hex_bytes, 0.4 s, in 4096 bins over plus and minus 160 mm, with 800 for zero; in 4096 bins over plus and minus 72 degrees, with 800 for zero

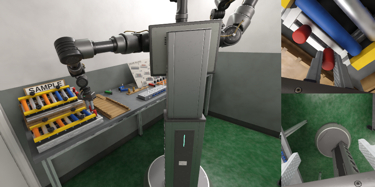R 534 101 1096, 0 100 0, 72 0 -69, 110. L -388 445 892, 3 99 10, -96 0 28, 20. Base. Camera 525, -3 38 93, 100 7 0

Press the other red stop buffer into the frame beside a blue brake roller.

8008008008008008000008138048AD800800800FFF800800800
